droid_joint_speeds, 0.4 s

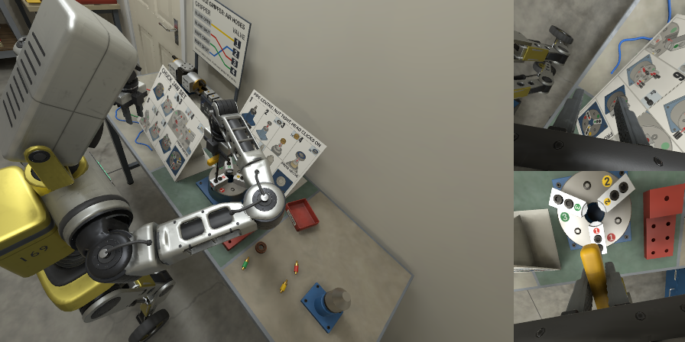R joints 109 28 -92 99 -73 94 -109, 418 -77 226, 0 0 -100, 2 -100 0, 17. L joints 109 73 -88 130 108 -102 -10, 309 270 212, 0 0 -100, 94 35 0, 43. Torso joints 427. Base. Camera 54 -445 820, 57 33 -75, 69 -69 21

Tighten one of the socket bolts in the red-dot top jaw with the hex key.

[0.00, -0.01, 0.05, -0.02, 0.00, 0.05, -0.31, 1.00, 0.00, 0.00, 0.00, 0.00, 0.00, 0.00, 0.00, 0.61, 0.000, 0.000, 0.000, 0.000]
